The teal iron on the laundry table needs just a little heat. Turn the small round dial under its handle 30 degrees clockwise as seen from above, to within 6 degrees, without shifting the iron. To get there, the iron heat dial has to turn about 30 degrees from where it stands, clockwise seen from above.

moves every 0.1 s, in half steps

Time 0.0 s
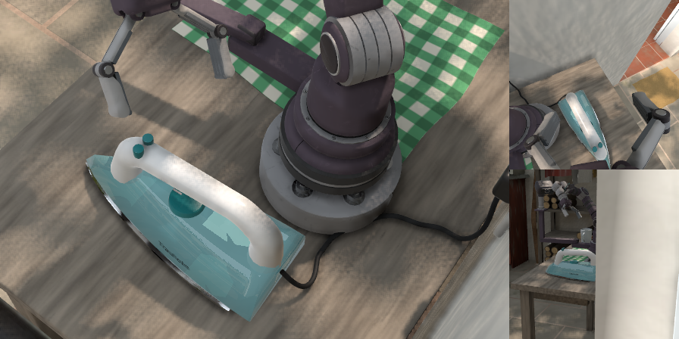C560 R491638341528570434422477442092e517617397

R500500500500500500472
R503508501507496517500
R506520503517492543500
R510538506529486564500
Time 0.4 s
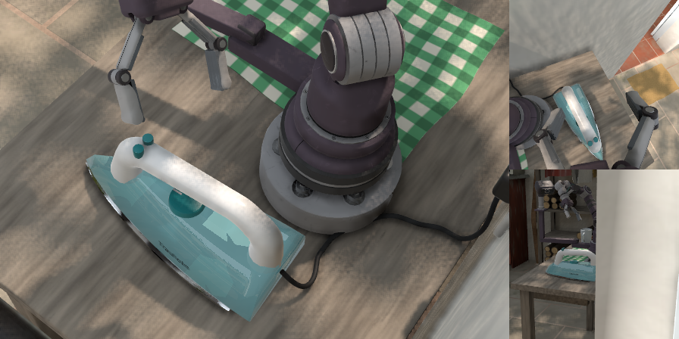C560 R492640342518577439428469439076e520615396

R508554507539482570500
R507574508548476565500
R504590511556474558500
R506606522560472549500
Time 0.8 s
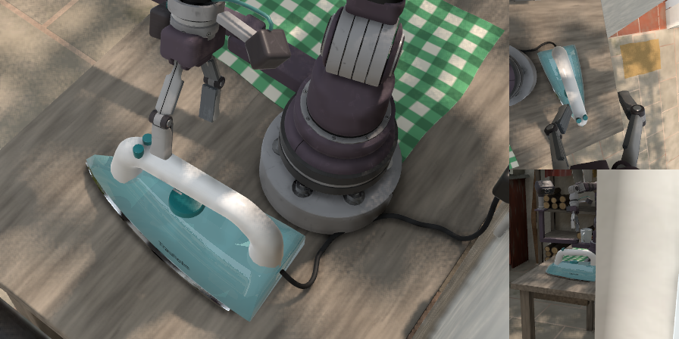C560 R493654343490593465452465420064e536608387

R509618532561470539500
R509596532550474527500
R506554522
R502516508510494506500
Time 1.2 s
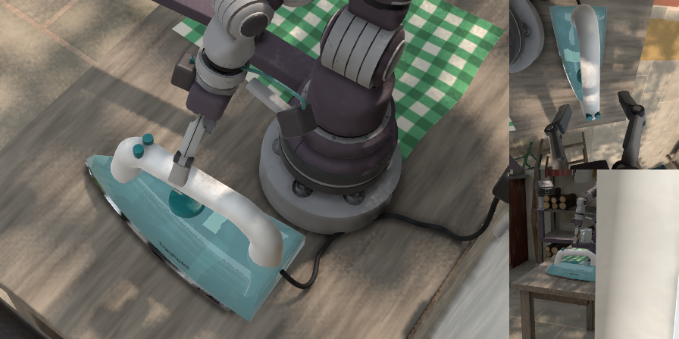C560 R494669348479597489468482407064e539606380

R501502502
hold
R500500500
hold
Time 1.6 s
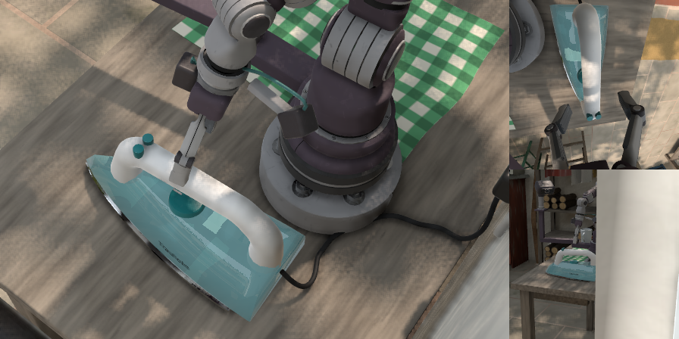C560 R494669348478597489468482407064e539606380

hold
hold
hold
hold
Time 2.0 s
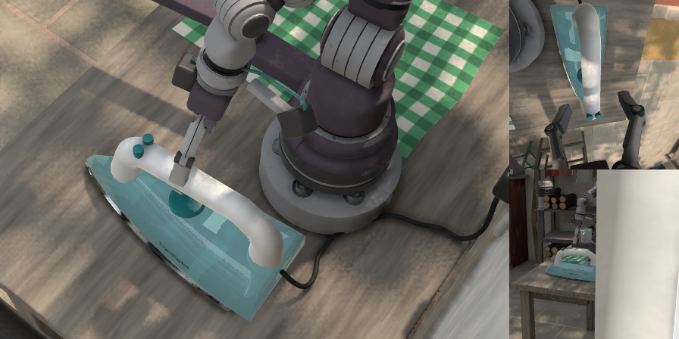C560 R494669348478597489468482407064e539606380

hold
hold
hold
hold
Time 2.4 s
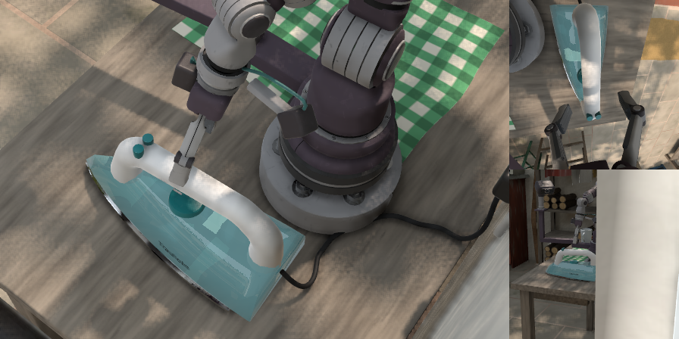C560 R494669348478597489468482407064e539606380

hold
hold
hold
hold
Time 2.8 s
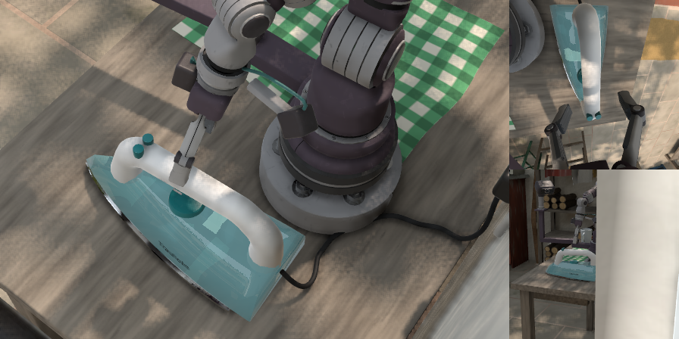C560 R494669348478597489468482407064e539606380

hold
hold
hold
R495524498506500490500
R489550497511500482500
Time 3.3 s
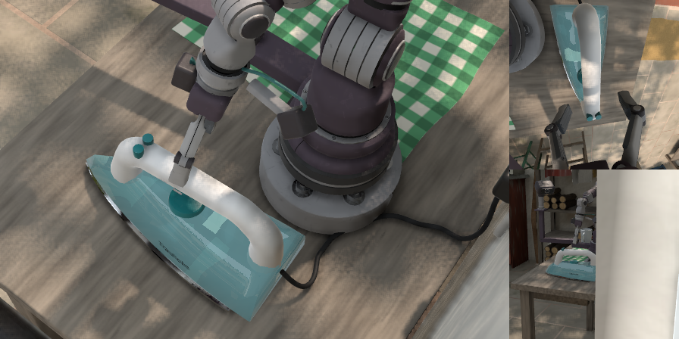C560 R494670347480597489468483407064e538605379

R489570497514502476500
R494574497511502475500
R497576499510502476500
R497574499510500481500
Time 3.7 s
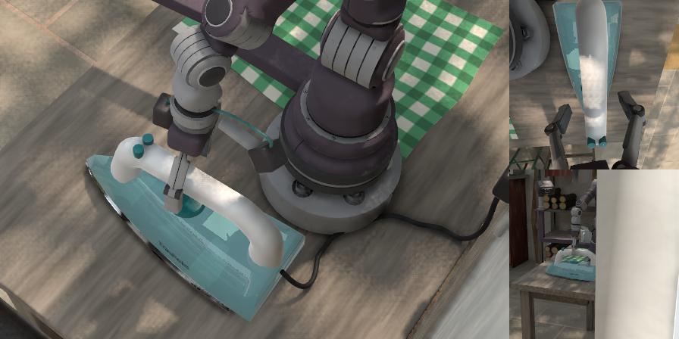C560 R492682347495600497465496406064e528604364

R498560501507500487500
R500542500
R500524500
hold
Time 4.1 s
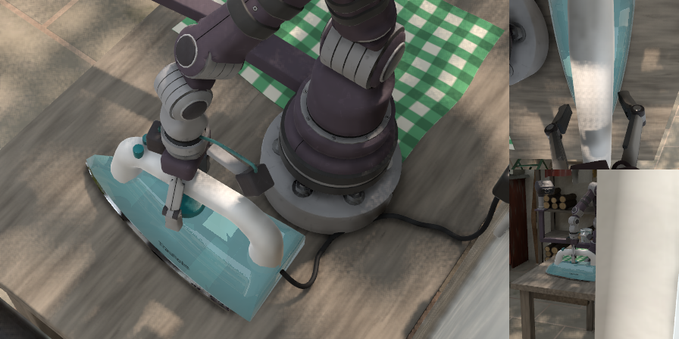C560 R492691347500600500465500406064e521607355

R500502500
R500500500500500500470
hold
R500500500
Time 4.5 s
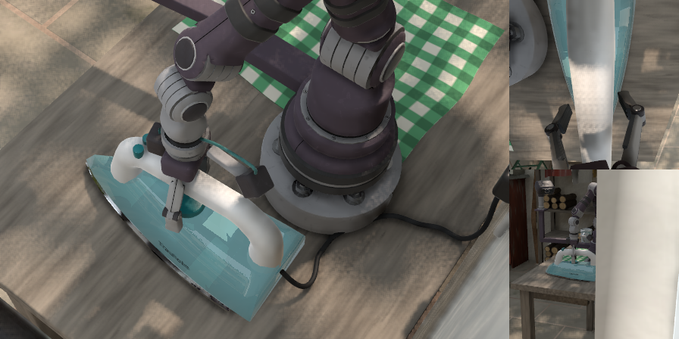C560 R492692347500600500465500406062e521607355

hold
hold
hold
hold
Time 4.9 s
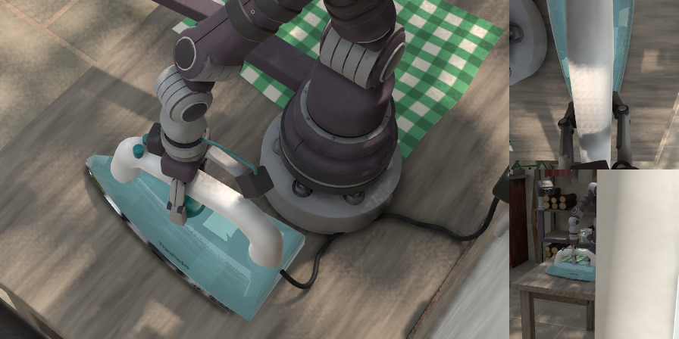C560 R492692347500600500465500406040e521607355

hold
hold
R501500502500500500490
hold
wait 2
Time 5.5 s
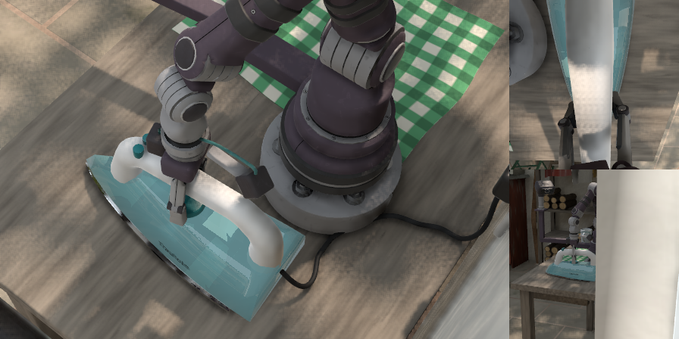C560 R492692347500600500465500406040e521607355

hold
R501500502500518500500
R501500502500536500500
R501500502500556500500
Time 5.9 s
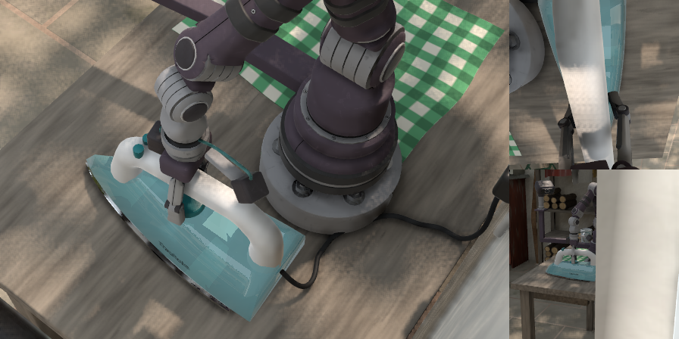C560 R492692347500600500454500411040e521607355

R501500502500564500500
R501500502500562500500
R501500502500554500500
R501500502500534500500
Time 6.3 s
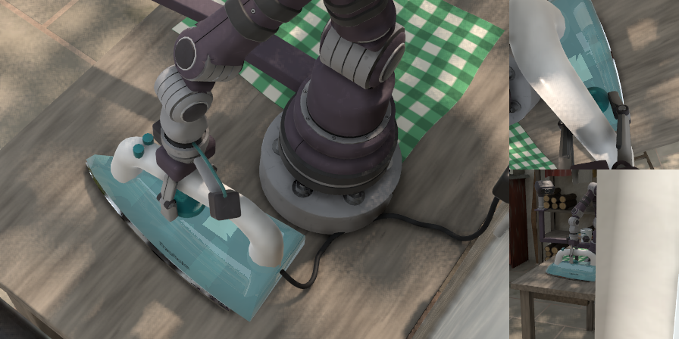C560 R492692346500600500426500433040e521607355

hold
hold
R501500502500502500500
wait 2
R500500500
hold
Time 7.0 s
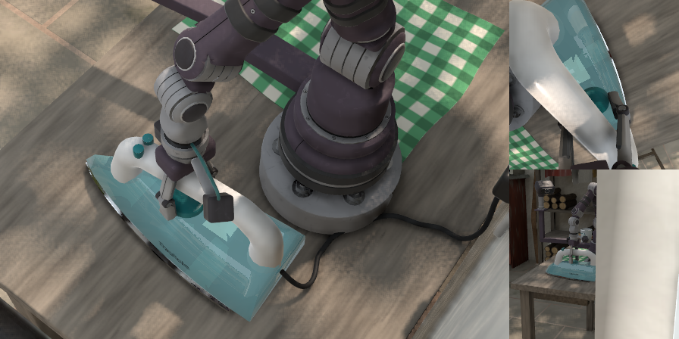C560 R492692346500600500423500436040e521607355

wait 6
R500500500500500500524
hold
hold
hold
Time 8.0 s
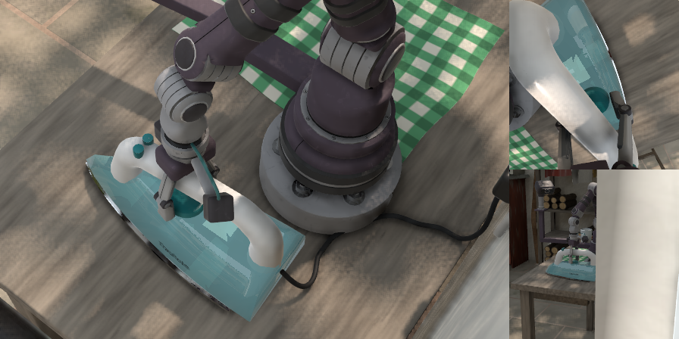C560 R492692346500600500423500436048e521607355

hold
hold
R500500500500500500529
R501472502499500503500
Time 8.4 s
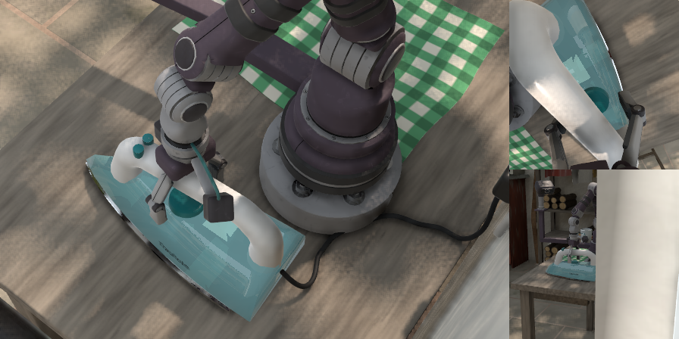C560 R492692346500600500423500436067e521607355

R501430502498500505500
R504394503493500516500
R506378503487500526500
R510376506482500533500
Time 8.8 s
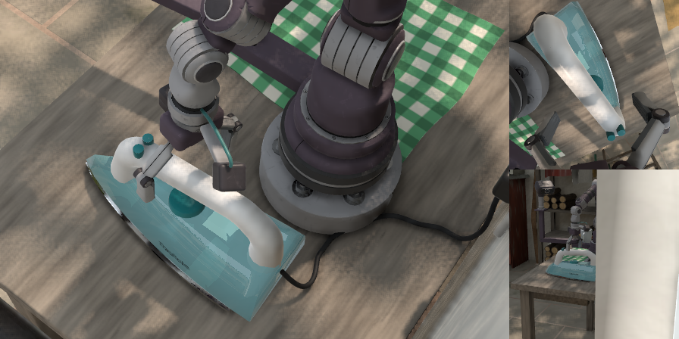C560 R492676347492600496424491436092e532604369

R517376509480500539500
R515402510484502532500
R510444506
R504480503
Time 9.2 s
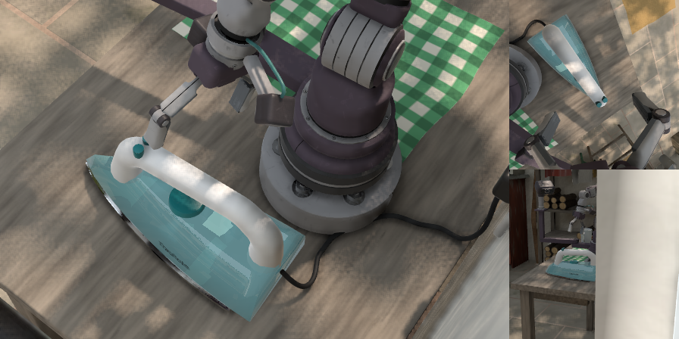C560 R495658348473595486427470439092e543608386

hold
hold
hold
hold
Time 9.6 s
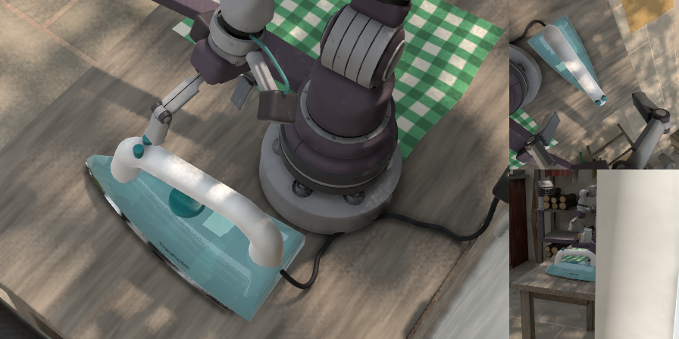C560 R495658348473595486427470439092e543608386

hold
hold
hold
hold
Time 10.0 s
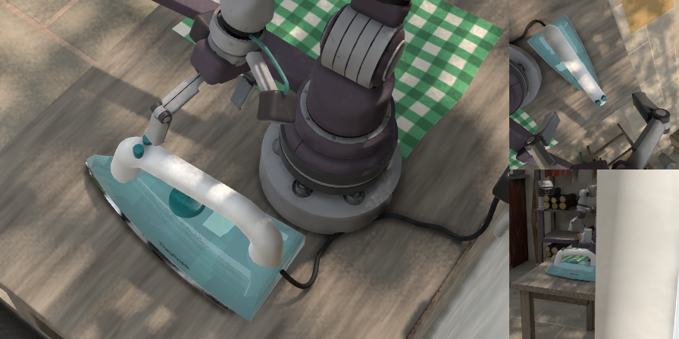C560 R495658348473595486427470439092e543608386

done
